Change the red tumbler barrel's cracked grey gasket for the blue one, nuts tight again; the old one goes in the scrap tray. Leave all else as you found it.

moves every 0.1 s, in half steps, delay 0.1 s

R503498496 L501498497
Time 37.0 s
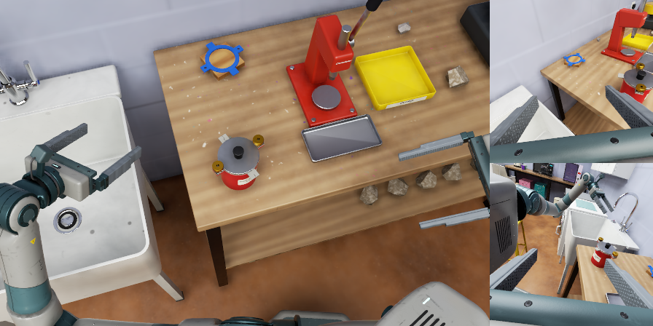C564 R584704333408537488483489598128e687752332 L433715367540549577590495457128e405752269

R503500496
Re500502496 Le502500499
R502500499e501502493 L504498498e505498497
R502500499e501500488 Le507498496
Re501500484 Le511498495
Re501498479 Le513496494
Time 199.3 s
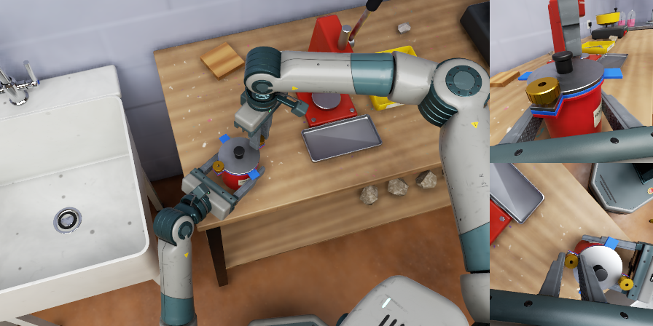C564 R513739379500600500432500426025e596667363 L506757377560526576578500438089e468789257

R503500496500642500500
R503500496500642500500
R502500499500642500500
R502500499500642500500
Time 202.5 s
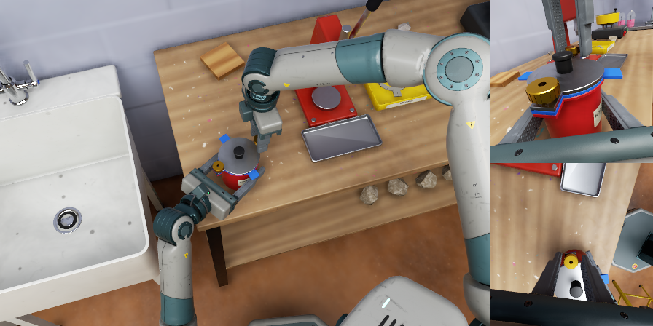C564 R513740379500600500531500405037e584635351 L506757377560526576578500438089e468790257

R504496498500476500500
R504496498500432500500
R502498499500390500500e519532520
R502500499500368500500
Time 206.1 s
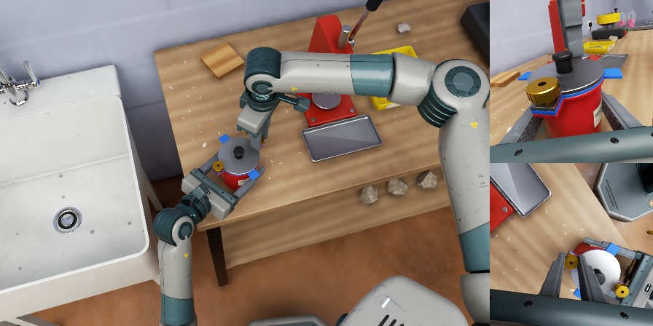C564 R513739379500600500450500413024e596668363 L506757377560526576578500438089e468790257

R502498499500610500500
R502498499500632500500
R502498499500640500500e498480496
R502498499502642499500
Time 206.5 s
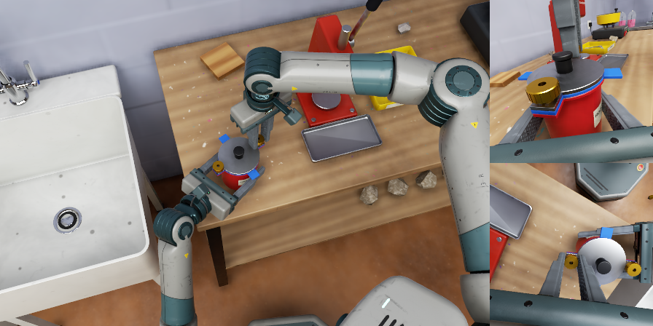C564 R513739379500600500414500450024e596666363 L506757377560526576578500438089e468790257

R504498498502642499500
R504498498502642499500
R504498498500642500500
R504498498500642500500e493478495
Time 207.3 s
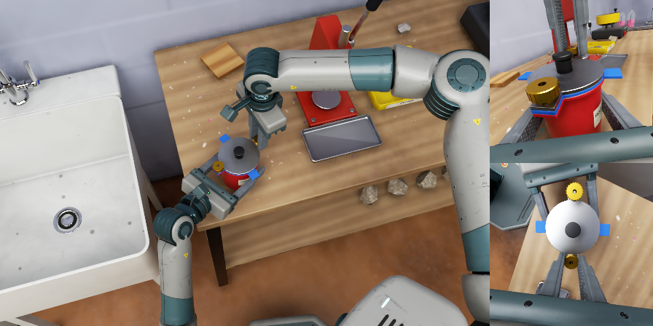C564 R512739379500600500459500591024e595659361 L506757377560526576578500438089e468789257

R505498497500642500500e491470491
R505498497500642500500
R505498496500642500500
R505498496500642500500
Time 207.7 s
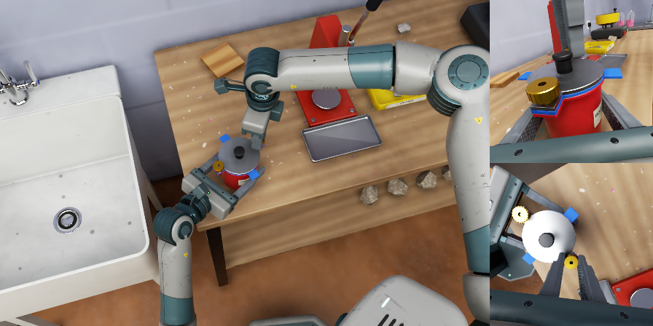C564 R513739379500600500540500592024e594654360 L506757377561526575578500437089e468789257

R503498496500642500500
R503498496500642500500e481464485
R503498496500642500500
R502496495500642500500
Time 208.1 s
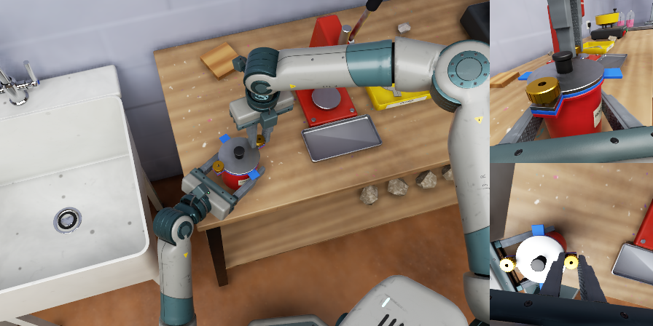C564 R513739380500600500595500532024e592648358 L506757377561526575578500437089e468789257

R502496495500642500500
R502496495500642500500
R502496495500642500500
R502496495500642500500
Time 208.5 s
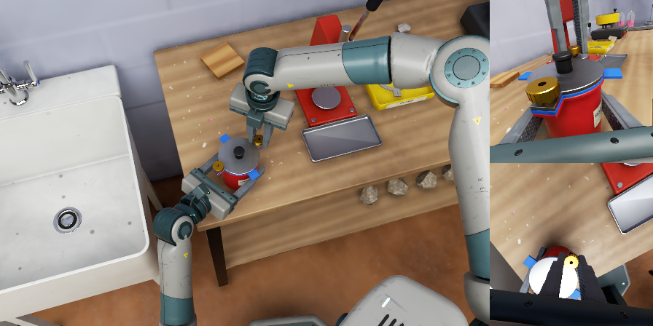C564 R513739380500600500587500451024e589642355 L506757377561525575578500437089e468790257

R500496496500616500500
R501496497500572500500
hold
hold
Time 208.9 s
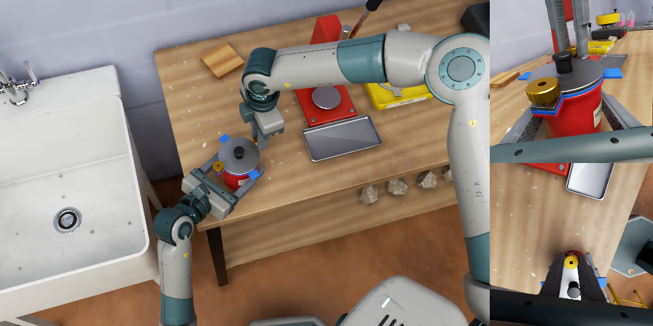C564 R513739379500600500536500407024e585636351 L506757377560525576578500438089e468790257

hold
hold
R501496497500500500513
hold
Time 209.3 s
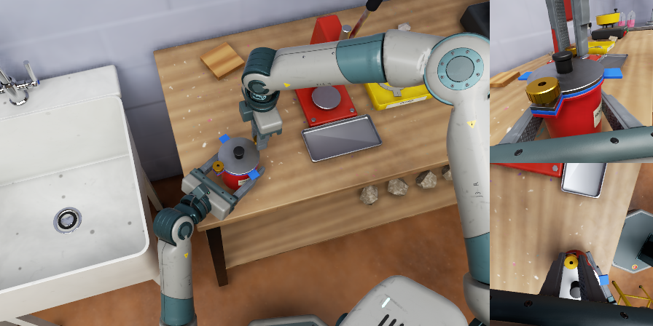C564 R513739379500600500532500405024e585636351 L506757377560525576578500438089e468790257

hold
hold
R503500496501492502500
R503500496500454500500
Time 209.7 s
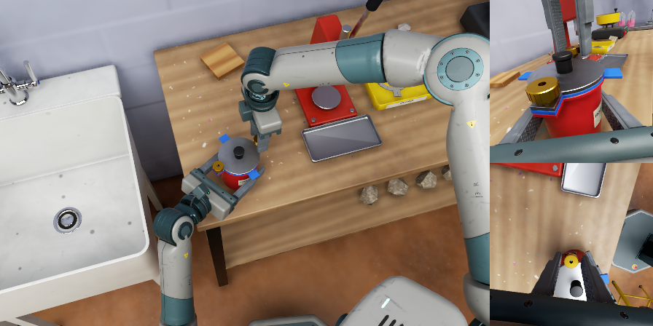C564 R513739379501600500532500405037e585636351 L506757377560525576578500438089e468790257

R503498496500410500500
R502498499500378500500e520538523
R502498499500364500500
R504498498500360500500
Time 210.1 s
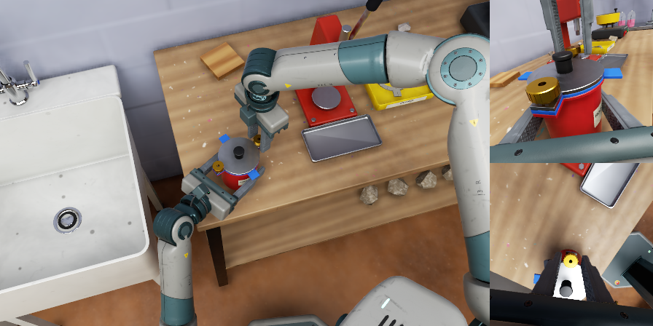C564 R513739379500600500567500426037e587639353 L506757377560525576578500438089e468790257

R503498496500358500500
R502498499500358500500
R502498499500358500500
R502498499500358500500e512538514
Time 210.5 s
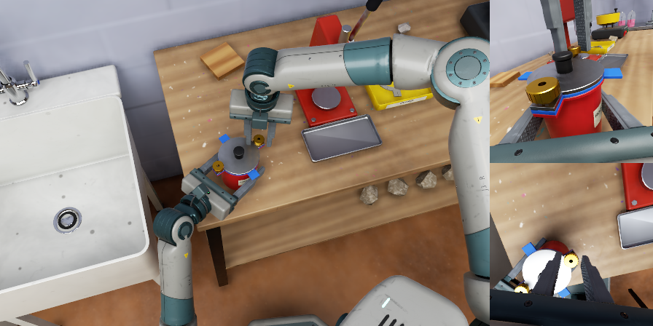C564 R513739379500600500600500500037e591646357 L506757377560525576578500438089e468789257

R504500498500358500500
R502498499500358500500
R503498496500358500500
R501498497500358500500
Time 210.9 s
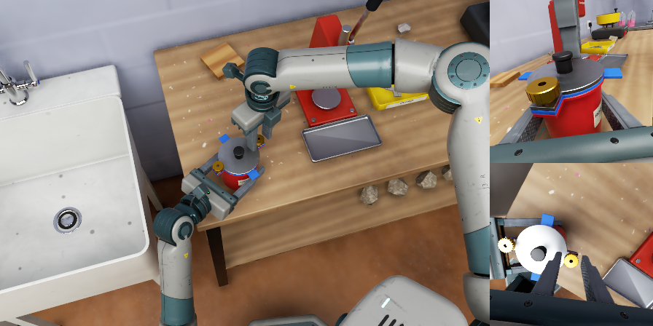C564 R513739379500600500567500574037e593652359 L506757377560525576578500438089e468790257

R501498497500358500500e504530509
R502498499500358500500
R502498499500360500500
R504498498500360500500
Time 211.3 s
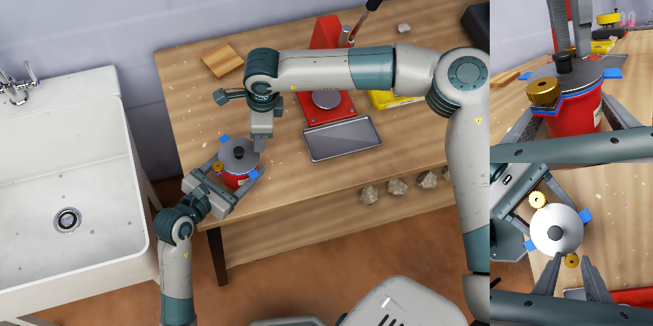C564 R513739379500600500489500599037e595657361 L506757377560526576578500438089e468790257

R504498498500358500500
R503500496500358500500e501524506
R501498497500358500500
R501498497500358500500
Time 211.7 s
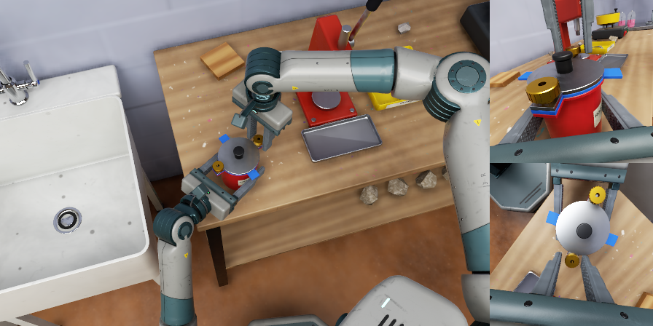C564 R513739379500600500419500559037e596662362 L506757377560525576578500438089e468790257

R504498498500358500500
R502498499500358500500
R504500498502358499500
R501498497502358499500e496514502
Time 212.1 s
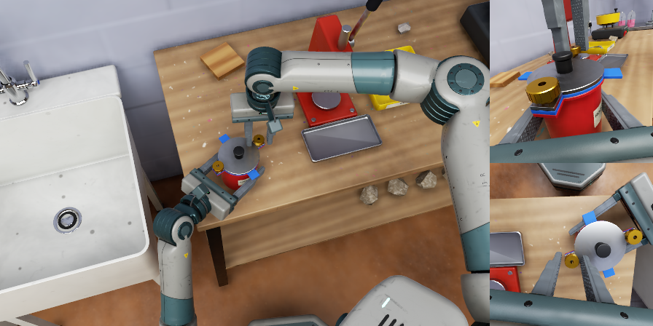C564 R513739379500600500405500469037e597666363 L506757377560525576578500438089e468789257

R501498497502366499500
R501498497500404500500
hold
R504498498500482500500
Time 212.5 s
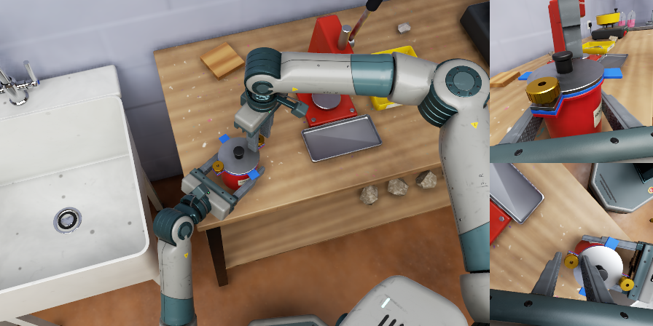C564 R513739379500600500444500417037e596668363 L506757377560525576578500438089e468790257

R504498498500496500463
hold
hold
hold
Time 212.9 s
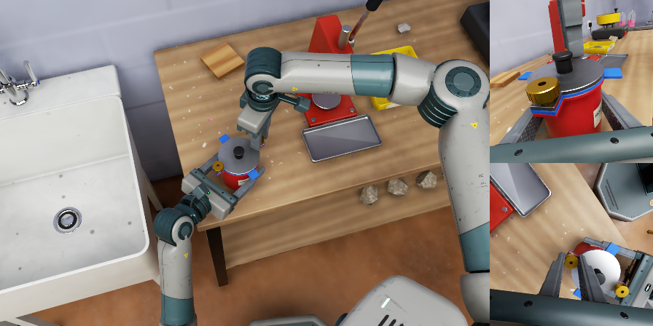C564 R513739379500600500450500413025e597668363 L506757377560525576578500438089e468790257

R502498499500508500500
R502498499500546500500
R502498499500592500500
R502498499500624500500
R502498499500636500500e498482496
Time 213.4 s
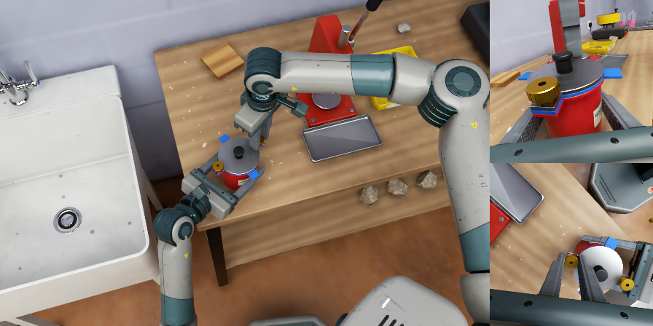C564 R513739379500600500432500427025e596667363 L506757377560525576578500438089e468790257

R504498498500640500500
R504498498500642500500
R504498498500642500500
R504498498500642500500
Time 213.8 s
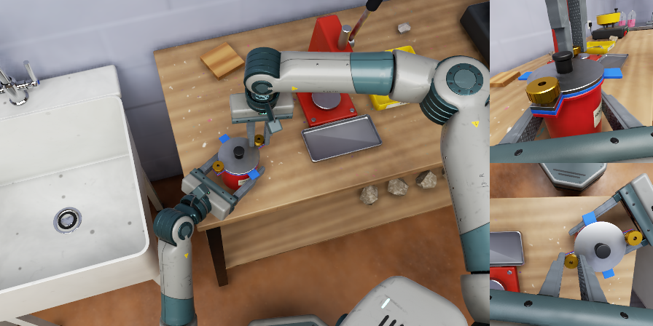C564 R513739379500600500400500499025e596664363 L506757377560526576578500438089e468790257

R504498498500642500500e496480495
R504498498500642500500
R504498498500642500500
R504498498500642500500
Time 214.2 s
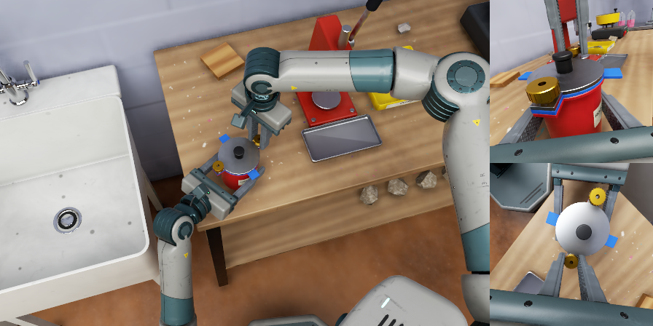C564 R512739379500600500440500580025e595660362 L506757377560525576578500438089e468789257

R505498497500642500500e492472493
R505498497500642500500
R505498497500642500500
R505498497500642500500
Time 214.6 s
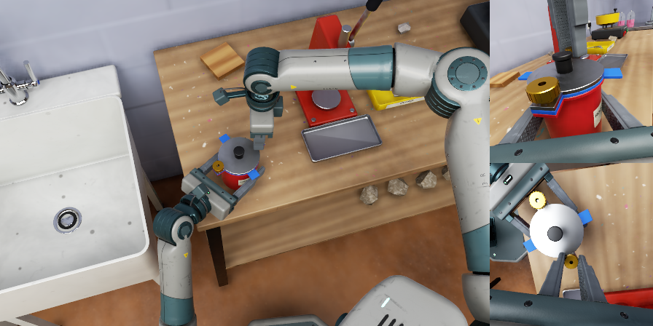C564 R512739379500600500509500600025e595656361 L506757377560525575578500437089e468789257

R505498497500642500500
R505498496500642500500e485466487
R505498496499642498500
R503498496499642498500
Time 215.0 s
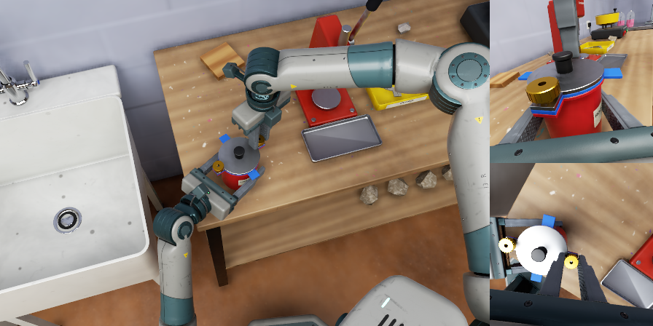C564 R513739380499600500580500560025e593651359 L506757377561525575578500437089e468789257

R503498496500642500500
R503498496500642500500
R503496496500642500500
R503496496500642500500
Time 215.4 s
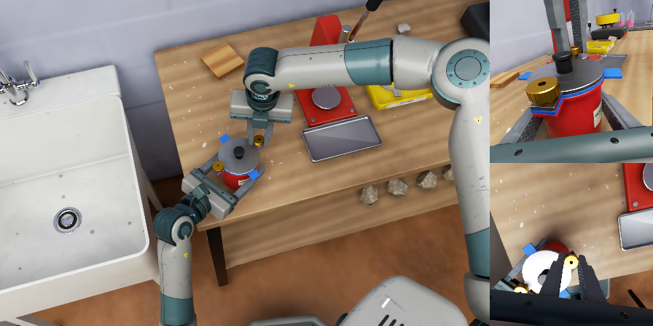C564 R513739380500600500596500470025e590643356 L506757377561525575578500437089e468790257

R502496495500642500500e473458477
R503496496500634500500
R501496497500596500500
R501496497500552500500
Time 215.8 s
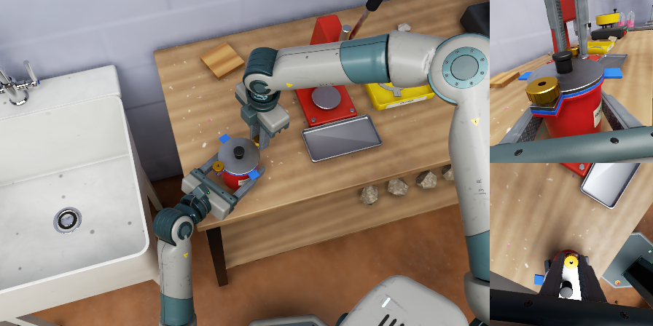C564 R513739379500600500552500415025e587638353 L506757377561525575578500437089e468789257

hold
hold
hold
hold
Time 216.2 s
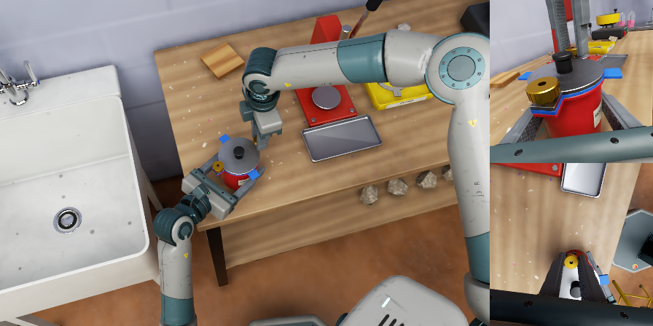C564 R513739379500600500531500405025e586636351 L506757377560525576578500438089e468789257

R501496497500500500512
hold
hold
hold
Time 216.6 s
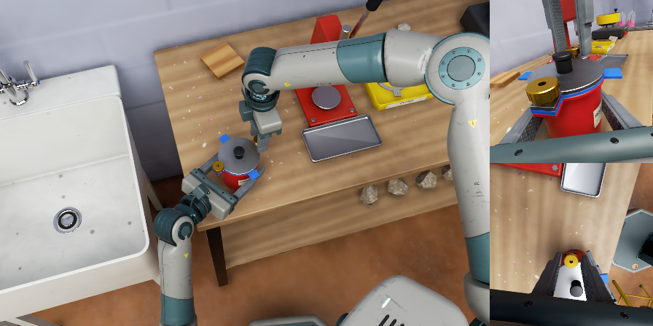C564 R513739379500600500531500405037e585636351 L506757377560525576578500438089e468789257

R504500498500474500500
R503500496500430500500
R503500496500390500500
R504498498500368500500
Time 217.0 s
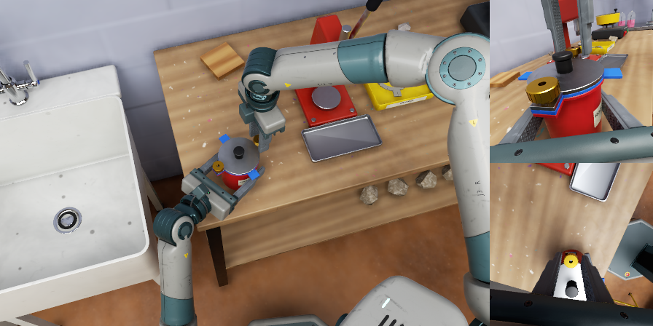C564 R513739379500600500560500420037e587639353 L506757377560525576578500438089e468789257

R502498499500362500500
R502498499500360500500
R502498499500358500500
R502498499501358502500e517538516
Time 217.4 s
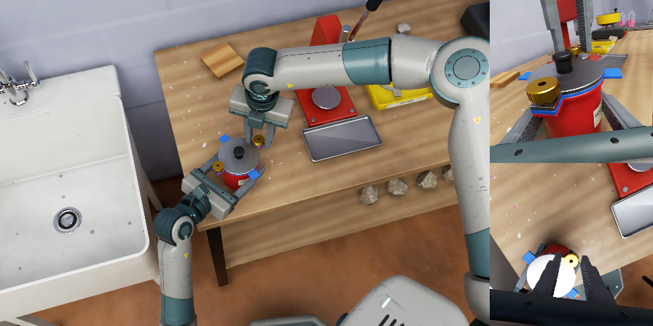C564 R513739379500600500598500479037e590644356 L506757377560525576578500438089e468789257

R502498499501358502500
R503498496500358500500
R504498498500358500500
R504498498500358500500
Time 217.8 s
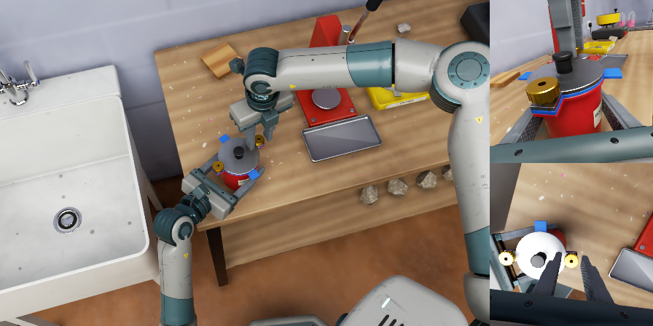C564 R513739379500600500581500559037e593650359 L506757377560526576578500438089e468790257

R502498499500358500500
R501498497500358500500e504530509
R501498497500358500500
R501498497500358500500
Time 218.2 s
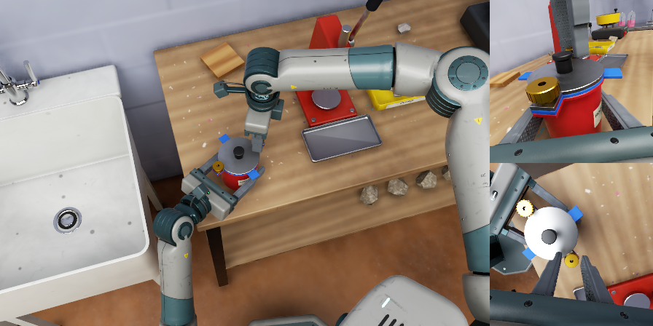C564 R513739379500600500510500599037e595656361 L506757377560525576578500438089e468789257

R504498498500358500500
R504498498500360500500
R504500498500360500500e503524505
R501500497500358500500
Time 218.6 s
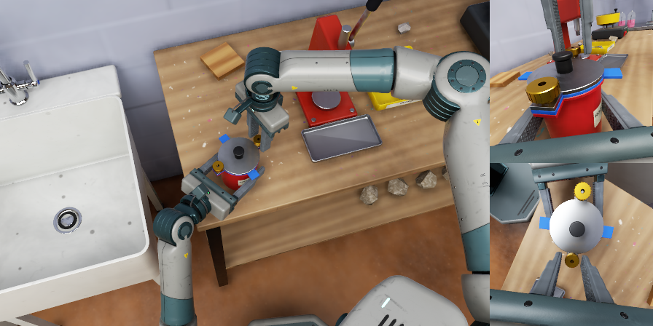C564 R513739379500600500433500574037e596661362 L506757377560525576578500438089e468789257

R501498497500358500500
R501498497500358500500
R502498499500358500500
R504498498500358500500e497518504
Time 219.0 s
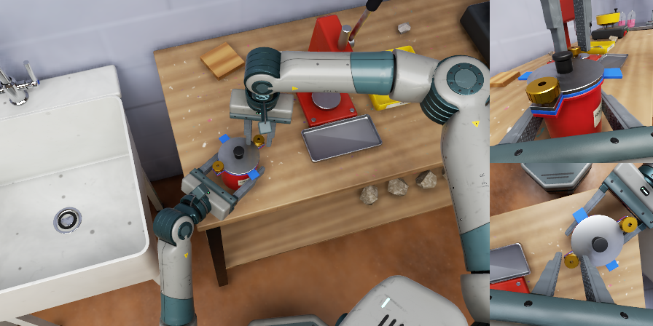C564 R513739379500600500401500490037e596665363 L506757377560526576578500438089e468789257

R502498499500358500500
R502498499502358499500
R504498498502384499500
R503498496500428500500
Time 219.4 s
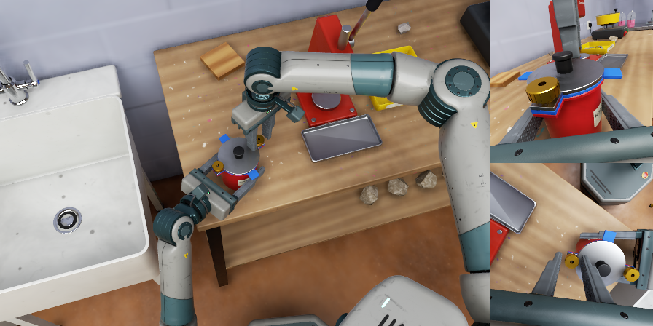C564 R513739379500600500432500426037e596667363 L506757377560526576578500438089e468789257

R501498497500468500500
hold
R501498497500498500463
hold
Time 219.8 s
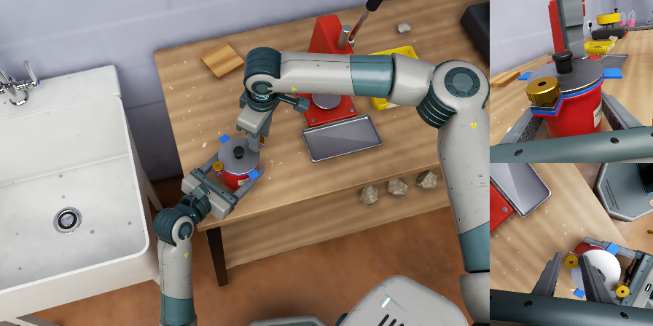C564 R513739379500600500450500413025e596669363 L506757377560525576578500438089e468789257

hold
hold
R504498498500526500500
R504498498500570500500
R504498498500610500500e501486497
